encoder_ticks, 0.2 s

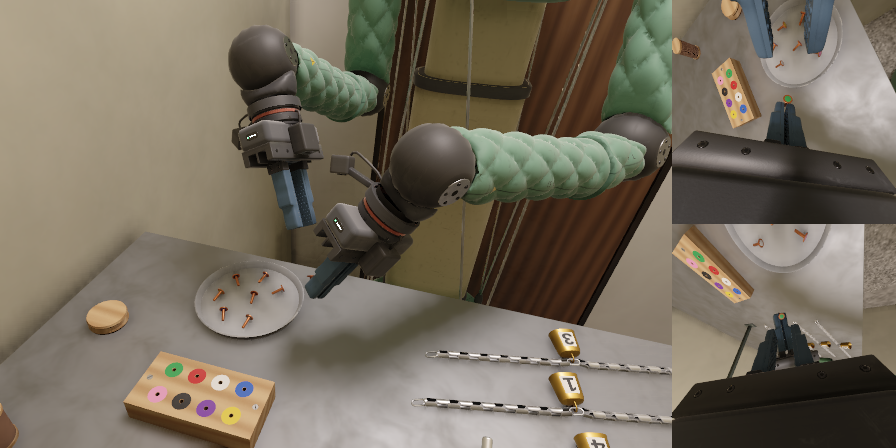R joints -9 0 12 123 -150 87 103, 591 -265 159, 49 37 -79, -85 38 -35, 21. L joints 18 2 -44 93 31 -76 88, 646 -226 97, 12 -53 -84, -65 60 -47, 3. Torso joints 943. Camera 1045 -148 479, -81 -12 -57, -19 98 5
1944,2053,2181,3451,337,3034,3214,21,2255,2067,1549,3102,2398,1187,3055,3,943

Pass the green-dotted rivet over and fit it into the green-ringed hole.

1962,2041,2156,3432,300,3020,3224,21,2229,2052,1606,3110,2428,1168,3143,0,943
